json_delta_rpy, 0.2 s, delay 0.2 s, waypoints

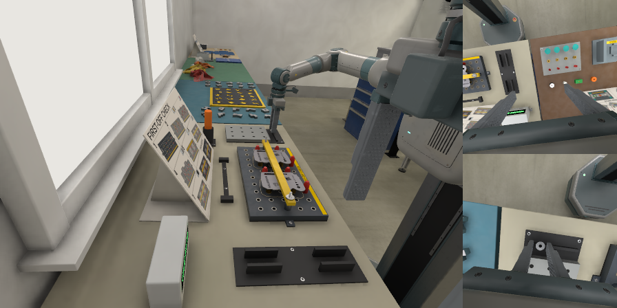R 429 -537 6, -1 0 -100, 0 100 0, 34. L 570 429 313, 0 0 -100, 0 100 0, 128. Base. Camera 746 581 485, -9 -87 -49, -100 7 6

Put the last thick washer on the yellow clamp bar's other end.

{"right": {"position": {"x": 0.1, "y": 0.7, "z": 16.9}, "rotation": {"roll": 0.2, "pitch": 0.2, "yaw": 0.0}, "grip": 0.00}, "left": {"position": {"x": -0.2, "y": 0.6, "z": -0.1}, "rotation": {"roll": 0.0, "pitch": -0.1, "yaw": 0.0}}, "base": {"forward": -0.7, "left": -0.2, "turn_left": 0.0}}
